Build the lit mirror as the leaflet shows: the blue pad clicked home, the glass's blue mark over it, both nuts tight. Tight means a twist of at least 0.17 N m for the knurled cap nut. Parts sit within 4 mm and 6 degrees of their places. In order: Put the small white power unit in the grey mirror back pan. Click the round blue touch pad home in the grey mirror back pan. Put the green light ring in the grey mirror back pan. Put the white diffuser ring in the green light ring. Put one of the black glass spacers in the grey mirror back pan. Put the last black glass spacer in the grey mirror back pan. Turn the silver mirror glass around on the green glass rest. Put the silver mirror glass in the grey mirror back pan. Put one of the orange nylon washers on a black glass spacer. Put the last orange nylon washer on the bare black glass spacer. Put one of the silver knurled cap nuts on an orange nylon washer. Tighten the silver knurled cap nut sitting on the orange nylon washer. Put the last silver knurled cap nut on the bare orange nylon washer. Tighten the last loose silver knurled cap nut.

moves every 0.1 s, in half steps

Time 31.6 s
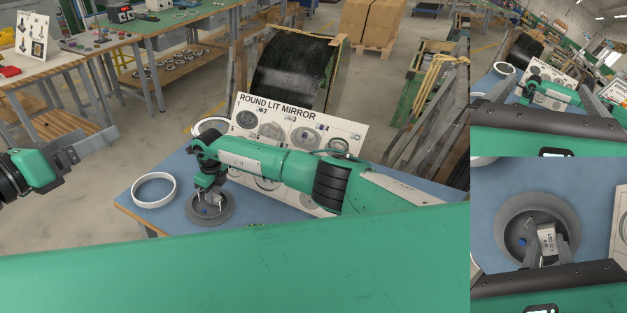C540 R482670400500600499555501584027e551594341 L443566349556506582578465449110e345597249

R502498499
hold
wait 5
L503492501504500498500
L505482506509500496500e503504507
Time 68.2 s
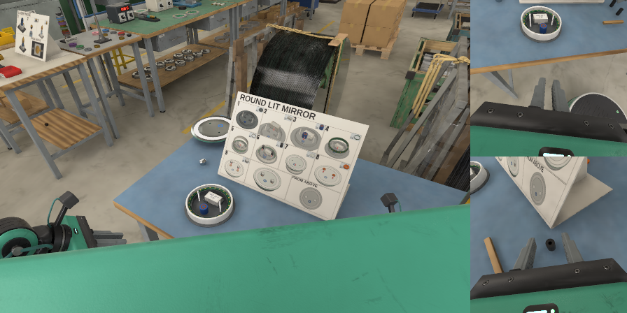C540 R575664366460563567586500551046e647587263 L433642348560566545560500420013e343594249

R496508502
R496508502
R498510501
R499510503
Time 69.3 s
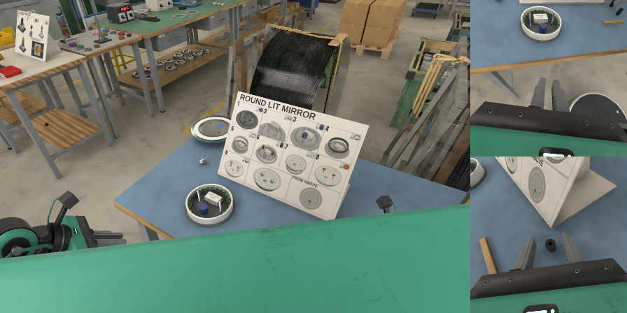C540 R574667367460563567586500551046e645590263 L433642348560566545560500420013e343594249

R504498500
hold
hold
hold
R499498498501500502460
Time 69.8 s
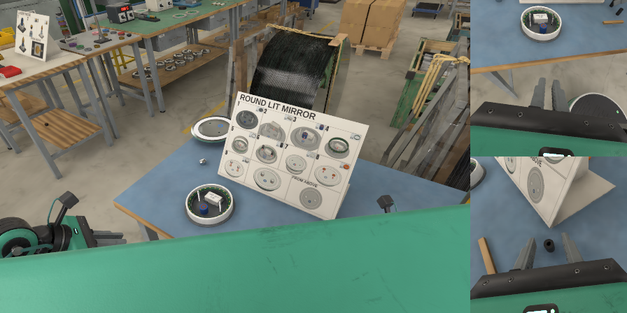C540 R574667367460563567586500551046e645590264 L433642348560566545560500420013e343594249

R499498498501500502460e495510494
R499498498500500500463
hold
hold
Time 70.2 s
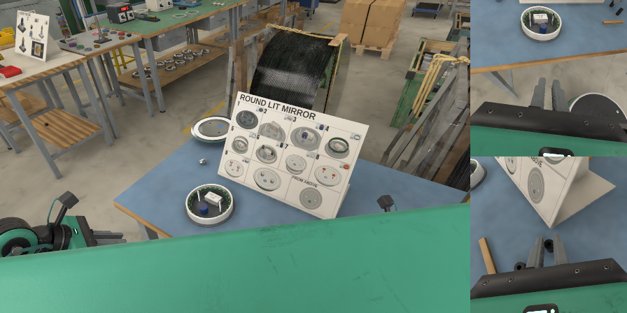C540 R574667367460563567586500551016e645591263 L433642347560566545560500420013e343594249

hold
R499490498
R499468498e505494491
R497440499e510484489
R488414499500498500500
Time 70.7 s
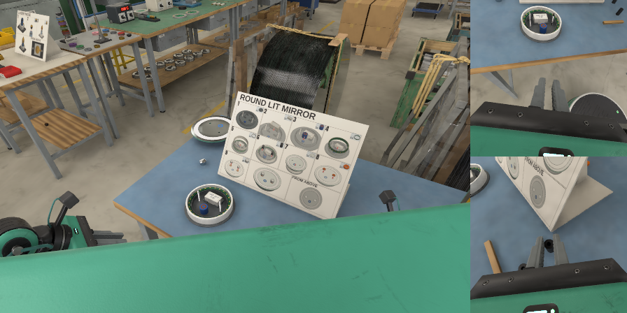C540 R574661367460563567586500551016e646589261 L433642348560566545560500420013e343594249

R469404503500494500500
R442414513500490500500
R419434519500486500500
R402454522501482502500
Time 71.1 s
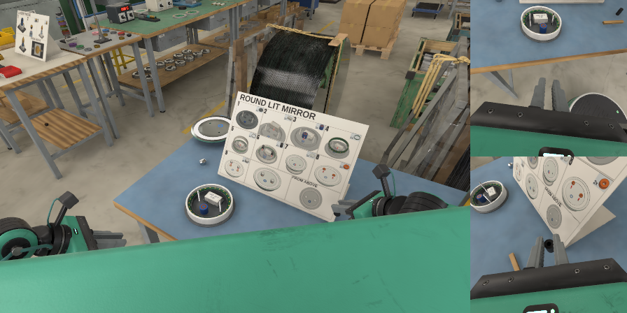C540 R566646369457563565583500555016e646586267 L433642347560566545560500420013e343594249

R395468525501482502500
R393480524500482500500e450566564
R391486525500480500500e444562569
R391492525500480500500e437558570
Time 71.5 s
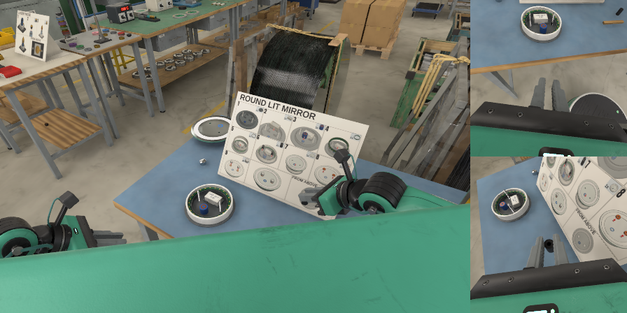C540 R541640376448563557574500567016e637599279 L433642348560566545560500420013e343594249

R393496524500480500500e433556570
R393496524500482500500e430550569
R393498524500482500500
R393500526500482500500
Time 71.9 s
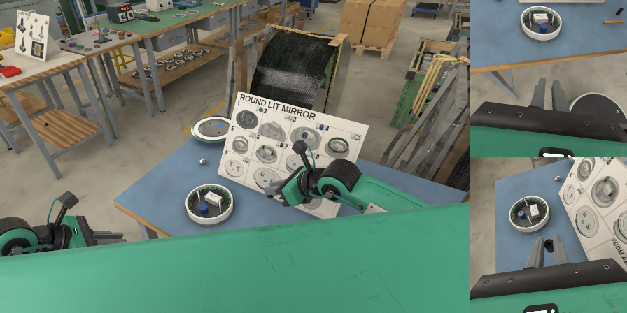C540 R519639381441563550564500577016e622610294 L433642348560566545560500420013e343594249

R395506525501482502500
R399514524501482502500
R408524520500484500500
R424532517500486500500
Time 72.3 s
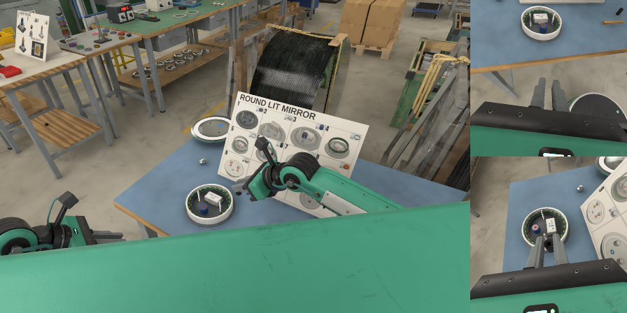C540 R497643387434563541554500584016e606616306 L432642348560566545560500420013e343594249

R444540512500490500500
R466544507500494500500
R484536503
R496520500
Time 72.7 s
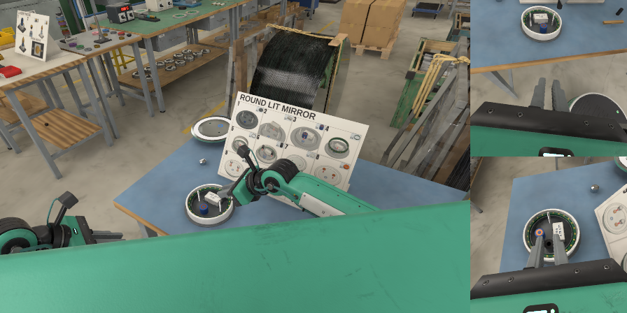C540 R488651389432563538549500587016e598619309 L432642348560566545560500420013e343594249

hold
hold
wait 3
R504498498
hold
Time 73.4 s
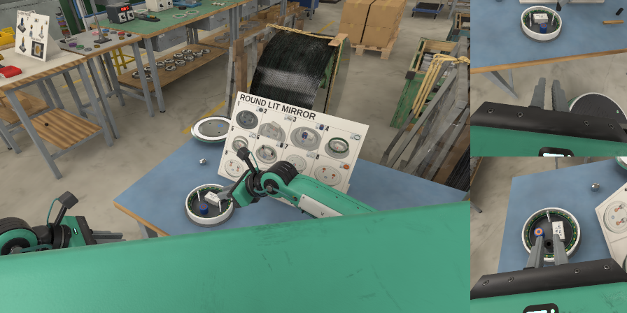C540 R489652389432563538549500587016e598619309 L432642348560566545560500420013e343594249

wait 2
R499498498
R496500500
R492500501
R490500502
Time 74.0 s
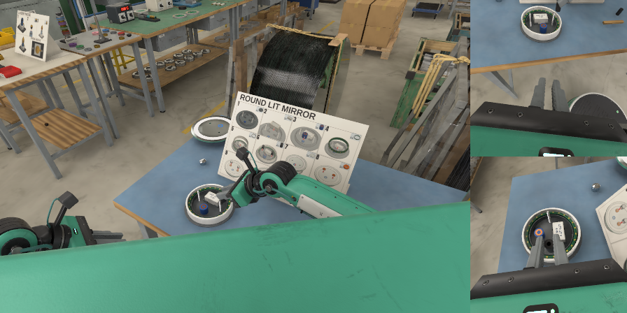C540 R488652389432563538549500587016e597619309 L432642348560566545560500420013e343594249

R488500503
R490500502
R490500502
R496504500
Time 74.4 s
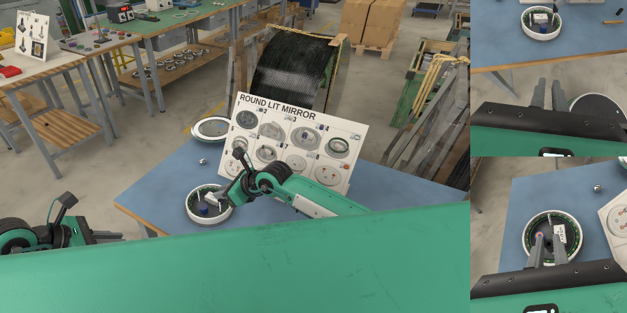C540 R485653390432563538549500587016e594620310 L432642348560566545560500420013e343594249

R499508498
R501510497
R501510497
R501510497
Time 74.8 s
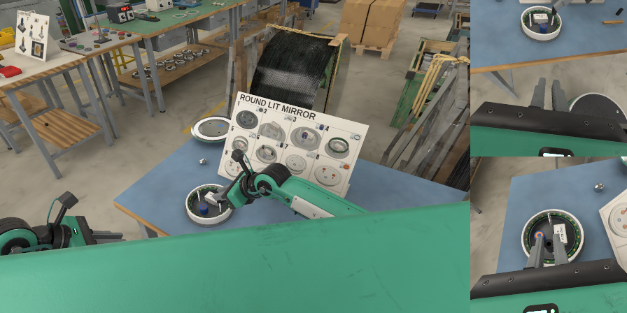C540 R485655390432563538549500587016e594620310 L432642348560566545560500420013e343594249

R501512497
R501510497
R501510497
R501510497500498500500
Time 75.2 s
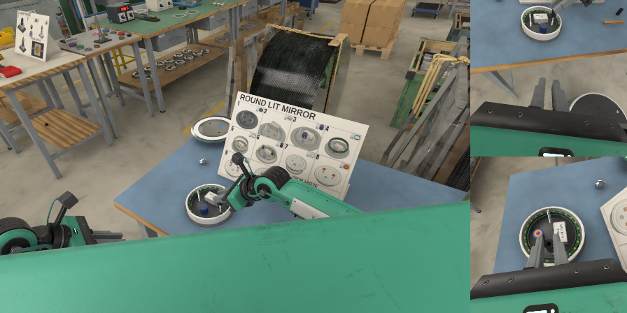C540 R485657390432563538549500587016e593621309 L432642348560566545560500420013e343594249

R501510497
R501510497
R501510497
R501510497
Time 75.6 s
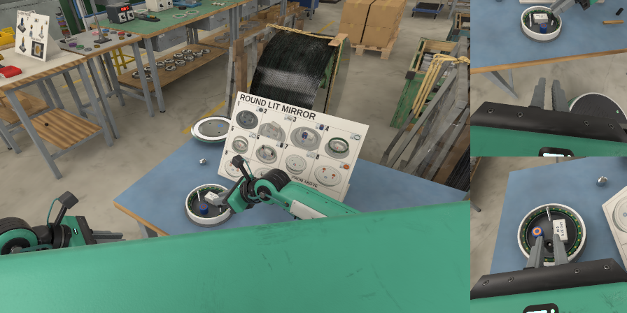C540 R485660390432563538549500587016e593621309 L432642348560566545560500420013e343594249

R501510497
R501512497
R501512497
R501510497500500500500
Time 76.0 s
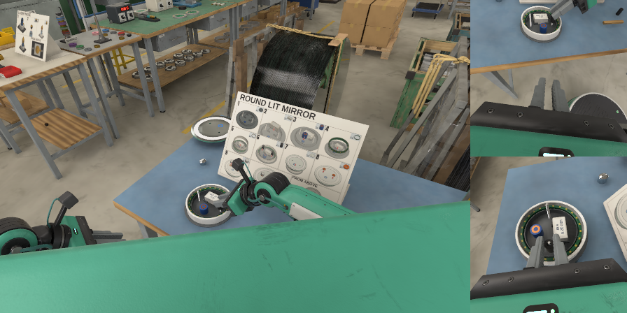C540 R485663390432563538549500587016e593622308 L432642348560566545560500420013e343594249

R501510497
R501510497
R501510497
R501510497
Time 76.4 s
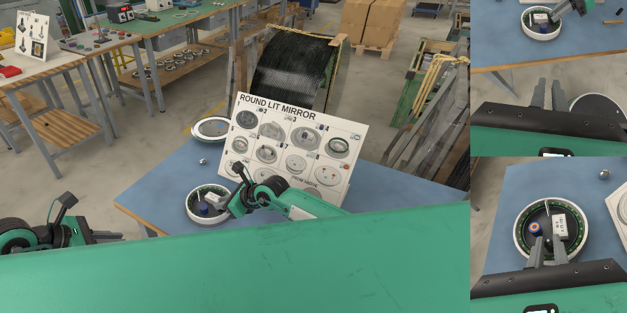C540 R485665390432563538549500587016e592622308 L432642348560566545560500420013e343594249

R501510497
R501508497
hold
hold
